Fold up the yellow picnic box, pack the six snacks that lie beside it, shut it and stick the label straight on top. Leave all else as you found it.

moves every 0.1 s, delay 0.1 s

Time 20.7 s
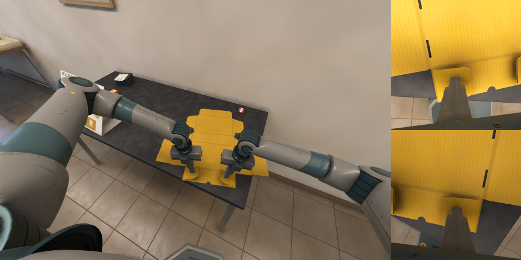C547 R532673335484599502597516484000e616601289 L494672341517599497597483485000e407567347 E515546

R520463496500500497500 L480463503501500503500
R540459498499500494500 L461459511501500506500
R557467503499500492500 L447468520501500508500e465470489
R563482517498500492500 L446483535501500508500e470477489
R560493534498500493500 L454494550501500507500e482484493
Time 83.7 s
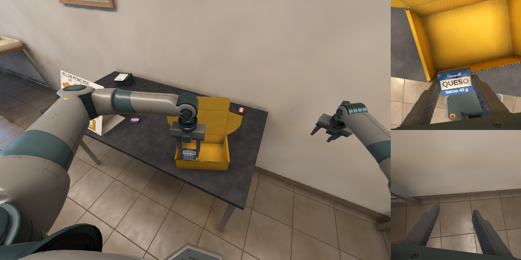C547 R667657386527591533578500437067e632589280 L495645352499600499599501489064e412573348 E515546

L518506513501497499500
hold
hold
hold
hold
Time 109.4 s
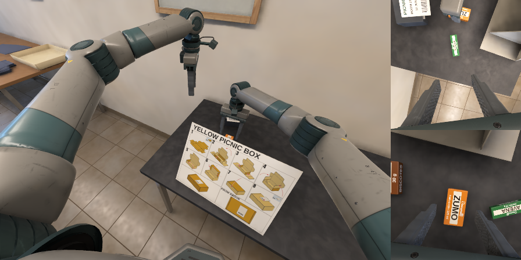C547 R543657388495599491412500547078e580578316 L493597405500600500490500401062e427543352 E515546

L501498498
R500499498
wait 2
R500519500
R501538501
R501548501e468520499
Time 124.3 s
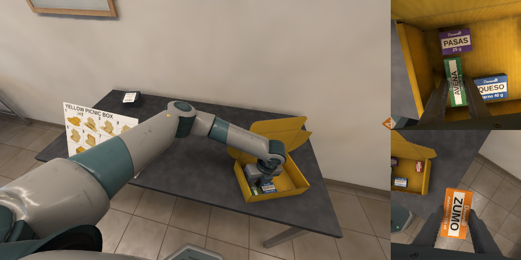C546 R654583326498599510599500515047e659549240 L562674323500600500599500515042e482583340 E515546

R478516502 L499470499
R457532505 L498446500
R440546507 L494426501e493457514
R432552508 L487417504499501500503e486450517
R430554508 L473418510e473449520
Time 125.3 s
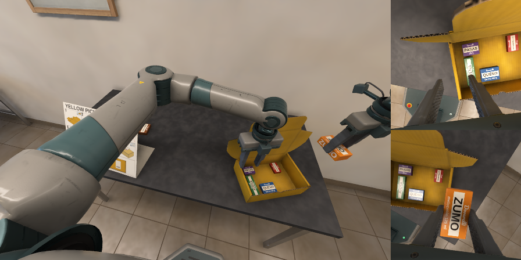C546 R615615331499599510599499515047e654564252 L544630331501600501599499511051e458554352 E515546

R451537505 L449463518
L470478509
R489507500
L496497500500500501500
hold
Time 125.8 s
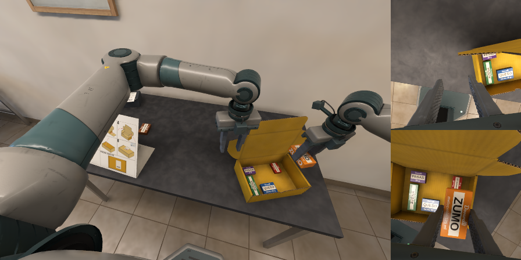C547 R600628333499599510599500515047e652569258 L529618336501600500600500508051e446548354 E515546

hold
hold
hold
R499498500 L498500499
R499498500 L498500500
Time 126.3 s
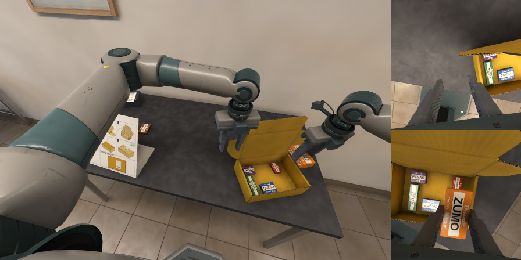C546 R600628333498599510599500515047e652569258 L529618336500600500600500509051e445548354 E515546

hold
hold
hold
hold
hold
R478516502 L477483507500501500503
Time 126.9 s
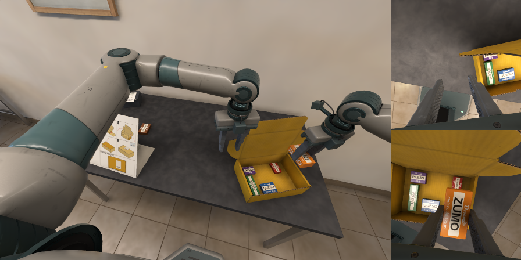C546 R600628333498599510599500515047e651569258 L528619337500600500600500509051e445548354 E515546

R459535505500501500500 L455467516500502500506
R445554507 L436453524500503500500
R446563508 L428449526500504500503
R461570513 L427448526500504500500
R477574519e475540517 L428448526500504500503
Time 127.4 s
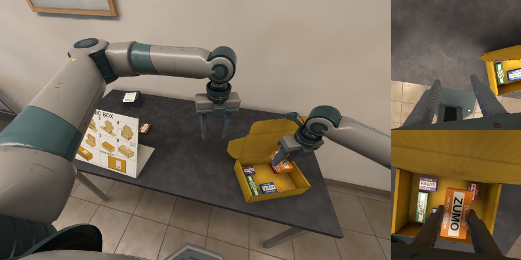C547 R584647336499600510599500515047e644581268 L507603345501600500600499505060e423540352 E515546

R490572516e480535510 L428451527500504501500
R496565510e484530504 L426457531500504501504
R499549503e490523499 L426478537500504501500
R500532500e494515498 L428501542500504501500
R501517499 L434526546500504501500
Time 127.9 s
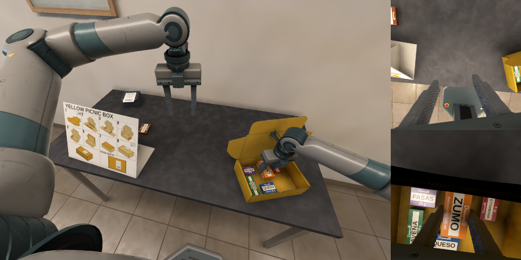C546 R581671341498599510599500515047e638593270 L479590358501600500600499499067e396536344 E515546

R501508500501500500511 L440543548500503501505
R501501500500500500500 L445554548500503501500e467530485
R501493499 L448558548501503501503
R500471499 L449559548501504500500
R500447499 L449559548501504500503
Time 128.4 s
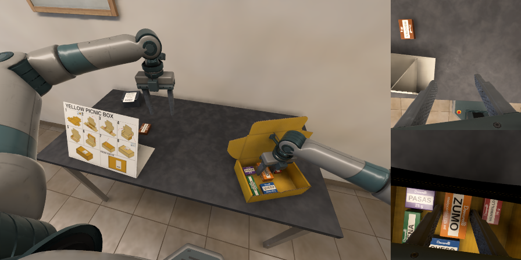C547 R581671341498599510599500515058e638592270 L457610378500600499600500494075e382548337 E515546

R502426499500499500500 L448559548
R505416498500498500500 L448560548501503501500
R510412497500496500500e514455503 L448560549502503501500e499524498
R516412496500493500500 L449560549502504501505e505523502
R523412496500491500500 L450559549502504500500
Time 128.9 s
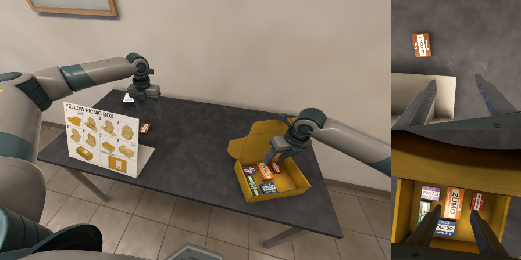C547 R584640341498599511598500518058e643578271 L437633397501600499599499490083e379558335 E515546

R528414495500489501500 L450559548502504500503
R530414496500487501500 L449559549502503500500
R529415499500483501496 L452556546502503501500
R521418510500472501500 L465541533
R511424522501459501500 L481523519
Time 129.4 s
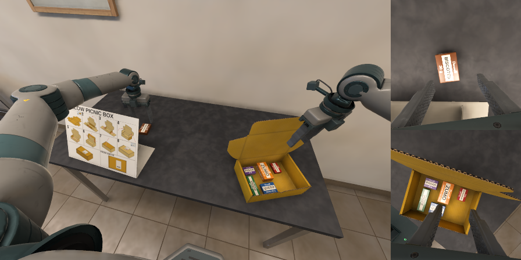C547 R595607341495599511593501538054e648561268 L418656415501600499599499485086e387568338 E515546

R498436534502448502500 L493509507
R487448542502442502496e474472542
R481459547503439502500e467467546 L500500500e505501503
R479466546503441502500e464468546 Le505499503
R484477534503457502500
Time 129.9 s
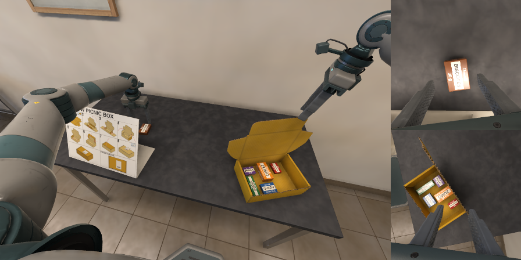C547 R591586357485599505541502591050e639548282 L416658417500600500599500485086e388570339 E515546

R490486519
R497494506502490500500
hold
hold
hold
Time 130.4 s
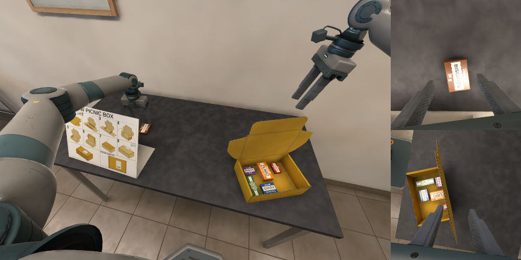C547 R588583362483598503520500598050e635545287 L416658417500600500599500485086e388569339 E515546

hold
hold
R501500498 L501499498
R503501498 L503498498
hold
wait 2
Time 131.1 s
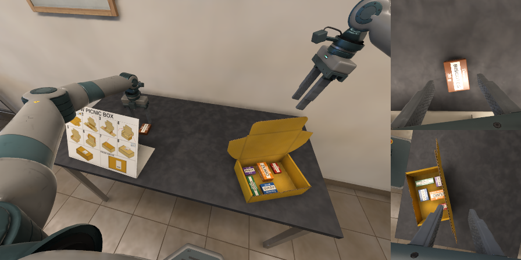C547 R589583361483598504521500598050e635546286 L416658417500600500599500485086e388569339 E515546

hold
R500499498 L501502499
L501518497
L502536496500501500500
L501545495
L501542497
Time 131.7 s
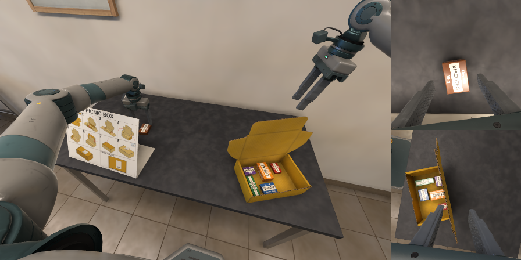C547 R589583361483598504521500598050e635546287 L417665417500600500599500484086e390574339 E515546

L500529498
L500516498500500500460
L500505498500500500460
L501499498500500500460
L500496499500500500460
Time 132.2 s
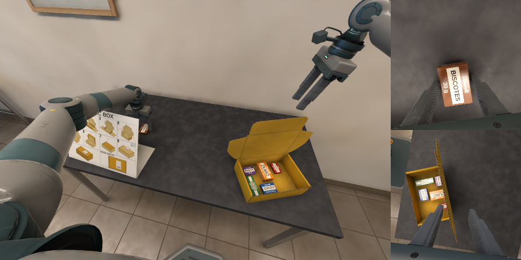C547 R589583361483598504521500598050e635546286 L417675416500600500599500484055e393578339 E515546

L501489498500500500490
L505468496501500500490
L513446492501500500490e484471499
L531437483e484465500
L547441473e490469501
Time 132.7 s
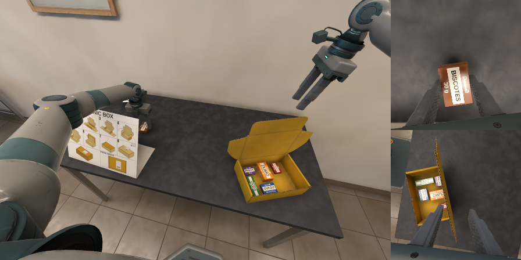C547 R589583361483598503521500598050e635546286 L419665415500600501599500484054e388571338 E515546

L563454466499501500500
L571464462
L575471460
L576474458499501500500
L574474454e521491512
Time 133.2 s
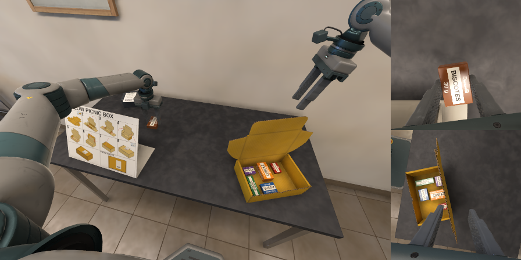C547 R589583361483598504521500598050e635546286 L443648403500600501599501483054e388564340 E515546

L570474450499502499500e523491513
L564474442e518491510
L556474435e515492508
L548474428499501500500e513492507
L542475424e514493507
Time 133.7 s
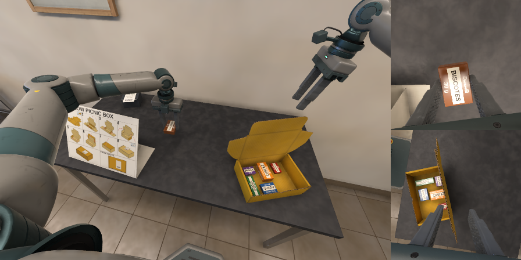C547 R589583361483598504521500598050e635546286 L469638382500600501598500482054e394561343 E515546

L539475422499502500500e516491508
L537475421
L537475421
L535476424498501500500
L525482444
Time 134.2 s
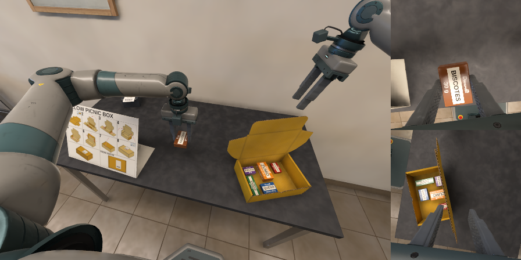C547 R589583361483598504521500598050e635546287 L485628352500600501598500480054e401556346 E515546

L514490467
hold
hold
hold
hold
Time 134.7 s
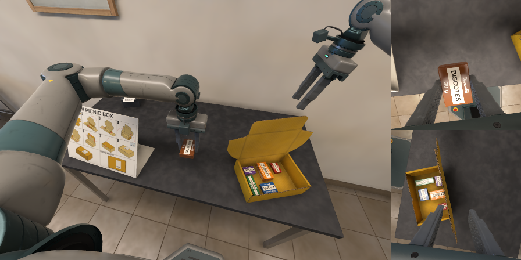C547 R589583362483598504521500598050e635546287 L489625341500600500598500480054e405556348 E515546

hold
B499496502
L500499499 B497488505
B495478510
B494470513
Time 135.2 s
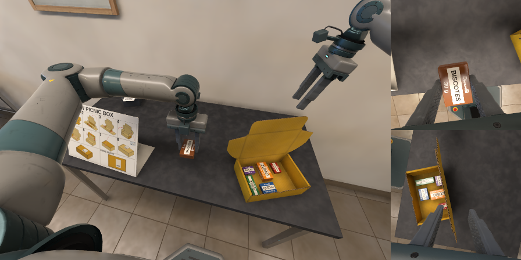C547 R589583361483599503521500598050e636545286 L490625341500600499598499480054e406556347 E515546

B492462517
B490454520
B489447523
B488441526
B488437528
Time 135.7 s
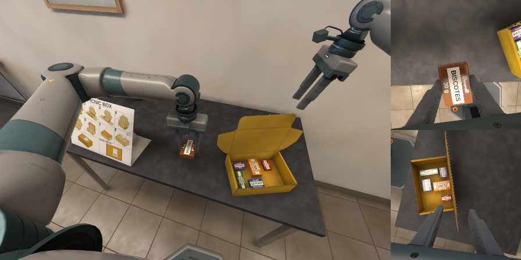C547 R589583361483599504521500598050e635545286 L490625341500600500598500480054e406556348 E515546

B487433530
B486431530
B486429531
B486429531
B486430531
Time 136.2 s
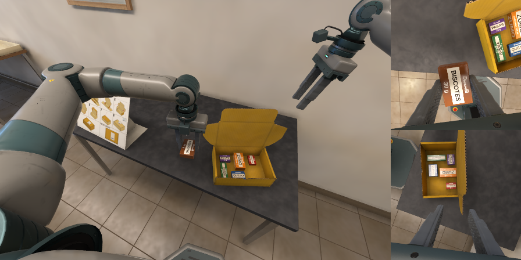C546 R589583362483598504521500598050e635546287 L490625341500600500598500480054e405556348 E515546

B486432530
B487435529
B488439527
B489445524
B490452521
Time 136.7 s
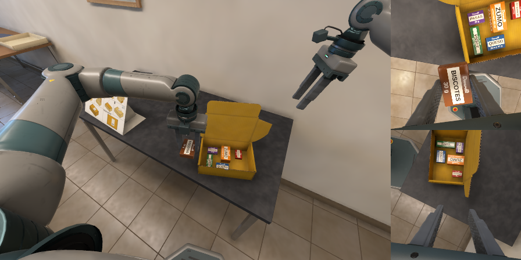C546 R589583362483598504521500598050e634546287 L489625342500600500598500480054e404556348 E515546

B492459519
B493467515
B495475511
B496484507
hold
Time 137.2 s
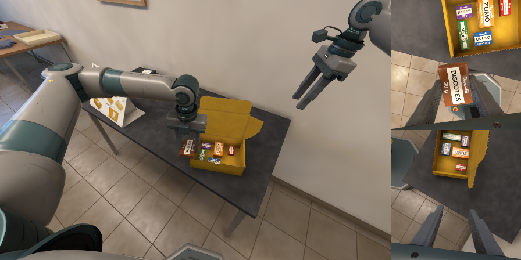C546 R589583362483598504520500598050e634546287 L489625342500600500598500480054e404556348 E515546

hold
hold
hold
hold
hold
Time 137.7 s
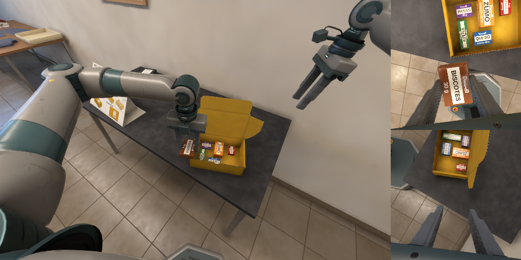C547 R589583361483598504521500598050e635545286 L490625341500600499598500480054e405556348 E515546

R502525498 L527508505
R502552498 L552517513
R503575498 L575526519
R505579499 L585529521
R504559498 L588529521e586519507
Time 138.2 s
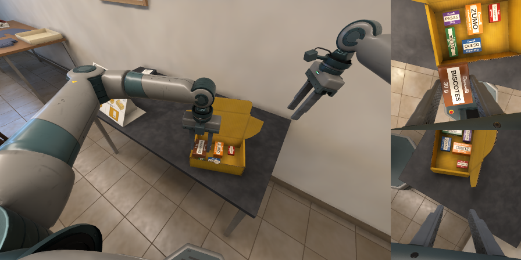C547 R590602361483599503521500598050e637556284 L508632346499600498598501479054e424560352 E515546

L586530519e585517502
Re501504498 L579536518
R498502498 L569546516
L548560512
L526569507
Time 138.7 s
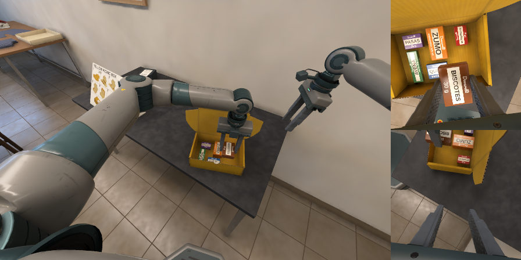C546 R590610361483598504521500598050e638560283 L538647354499600498598501479054e454569351 E515546

L509572503
L501565501
L498549499
L498533499
L499518499
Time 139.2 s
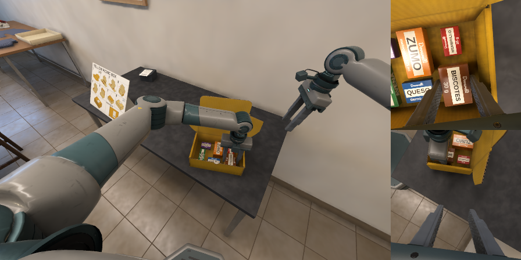C547 R590610361483598504521500598050e638560283 L541671354500600499598500479054e458584347 E515546

L499508499501500500512e503504498
L499501499e502498500
L498492499
L499470499
L498447500
